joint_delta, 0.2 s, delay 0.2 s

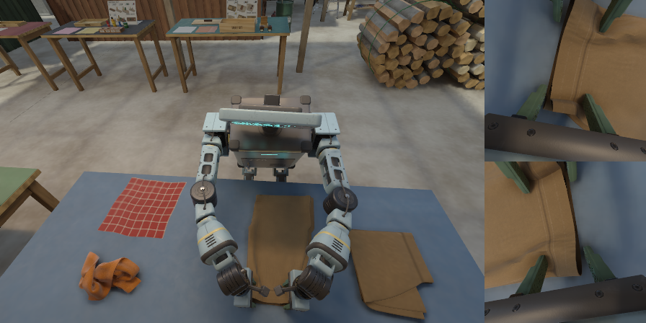R joints 120 5 -93 36 -73 79 -61, 680 -58 817, -5 30 -95, 100 0 -5, 61. L joints 116 6 -79 39 93 -84 -60, 680 65 820, -3 -28 -96, -100 2 3, 61. Torso joints 324. Base. Camera 892 -48 1736, -69 -7 -72, -6 100 -4

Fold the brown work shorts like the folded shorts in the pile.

R496496499493499498496501 L496485500472499500487497 B500500500
